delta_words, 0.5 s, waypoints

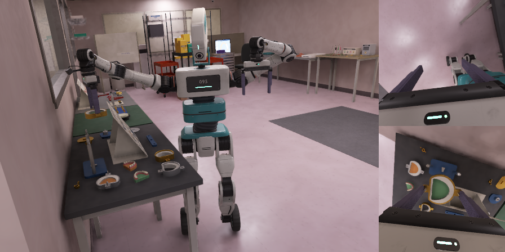R -496 316 1323, 0 100 0, -48 0 87, 116. L 345 325 1482, 0 100 0, -100 0 -2, 128. Base. Camera 1498, -2 32 95, 100 7 0

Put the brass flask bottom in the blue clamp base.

R left 17 down 86 near 10 cw 33 close 12 L right 0 B500500500
